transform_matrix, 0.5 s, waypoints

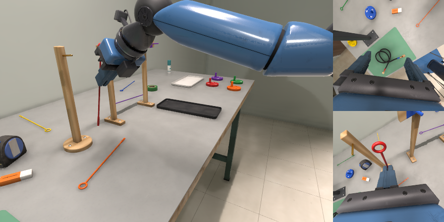R 502 -425 200, 63 -41 -66, -66 -73 -18, 2. L 608 -72 289, 19 -13 -97, -96 -21 -16, 94. Base. Camera 342 81 327, -1 -92 -39, -100 1 0
right matrix: 0.408 -0.660 0.631 0.502 -0.546 -0.730 -0.411 -0.425 0.732 -0.177 -0.658 0.200; gripper: 0.002
left matrix: 0.188 -0.964 0.190 0.608 -0.968 -0.214 -0.128 -0.072 0.164 -0.160 -0.973 0.289; gripper: 0.094
base: 0.000 0.000 0.000

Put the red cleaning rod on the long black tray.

right matrix: -0.046 -0.756 0.654 0.441 -0.862 -0.301 -0.408 -0.507 0.505 -0.582 -0.638 0.222; gripper: 0.000
left matrix: 0.188 -0.964 0.190 0.609 -0.968 -0.214 -0.128 -0.072 0.164 -0.160 -0.973 0.289
